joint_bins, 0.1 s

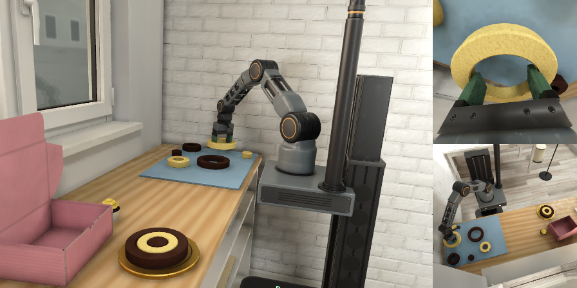R joints 47 45 84 0 43 1, 440 -403 75, 9 -10 -99, 73 68 0, 76. Torso joints 491. Base. Camera 85 1306 475, 21 -95 -23, -97 -23 5

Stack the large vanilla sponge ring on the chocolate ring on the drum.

125 121 137 128 126 126 208 128 128 128 128
